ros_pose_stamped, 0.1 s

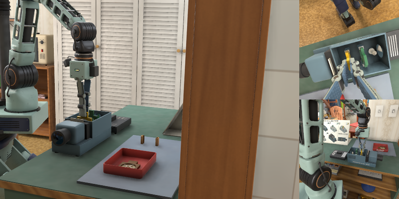R 333 -263 125, 0 0 -100, 36 93 0, 7. Camera 514 -1510 436, 4 98 -21, 100 -4 3
pose: {position: {x: 0.3331, y: -0.2632, z: 0.1254}, orientation: {x: -0.184, y: -0.983, z: 0.000, w: 0.001}}
gripper: {position: 0.0067}

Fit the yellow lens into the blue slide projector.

pose: {position: {x: 0.3331, y: -0.2633, z: 0.1191}, orientation: {x: -0.184, y: -0.983, z: 0.001, w: 0.000}}
gripper: {position: 0.0000}
